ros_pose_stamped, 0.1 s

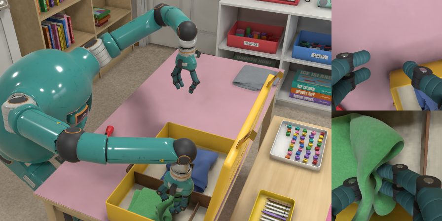R 660 -246 60, -11 0 -99, 99 -6 -11, 3, tips 0 -25 144, 12 -4 143, -12 -4 144. L 503 229 179, -1 0 -100, 94 -34 -1, 39, tips 0 28 146, 12 -28 147, -12 -27 146. Base. Camera 972 -975 978, -34 74 -58, 91 41 -1
right_pose: {position: {x: 0.6605, y: -0.2462, z: 0.0598}, orientation: {x: -0.726, y: -0.686, z: 0.039, w: 0.037}}
right_gripper: {position: 0.0032}
right_thumb: {thumb_x: 0.0000, thumb_y: -0.0246, thumb_z: 0.1438}
right_index: {index_x: 0.0115, index_y: -0.0043, index_z: 0.1432}
right_middle: {middle_x: -0.0115, middle_y: -0.0044, middle_z: 0.1441}
left_pose: {position: {x: 0.5027, y: 0.2291, z: 0.1789}, orientation: {x: -0.818, y: -0.575, z: 0.005, w: 0.001}}
left_gripper: {position: 0.0386}
left_thumb: {thumb_x: 0.0000, thumb_y: 0.0282, thumb_z: 0.1457}
left_index: {index_x: 0.0115, index_y: -0.0276, index_z: 0.1467}
left_middle: {middle_x: -0.0115, middle_y: -0.0274, middle_z: 0.1463}
base: {forward: 0.0000, left: 0.0000, turn_left: 0.000}

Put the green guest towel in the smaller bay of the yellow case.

right_pose: {position: {x: 0.6651, y: -0.2463, z: 0.0520}, orientation: {x: -0.726, y: -0.686, z: 0.036, w: 0.036}}
right_gripper: {position: 0.0000}
right_thumb: {thumb_x: 0.0000, thumb_y: 0.0062, thumb_z: 0.1297}
right_index: {index_x: 0.0115, index_y: -0.0225, index_z: 0.1314}
right_middle: {middle_x: -0.0115, middle_y: -0.0260, middle_z: 0.1299}
left_pose: {position: {x: 0.5025, y: 0.2295, z: 0.1791}, orientation: {x: -0.818, y: -0.575, z: 0.005, w: 0.000}}
left_gripper: {position: 0.0382}
left_thumb: {thumb_x: 0.0000, thumb_y: 0.0287, thumb_z: 0.1456}
left_index: {index_x: 0.0115, index_y: -0.0273, index_z: 0.1466}
left_middle: {middle_x: -0.0115, middle_y: -0.0279, middle_z: 0.1465}
base: {forward: 0.0000, left: 0.0001, turn_left: 0.000}
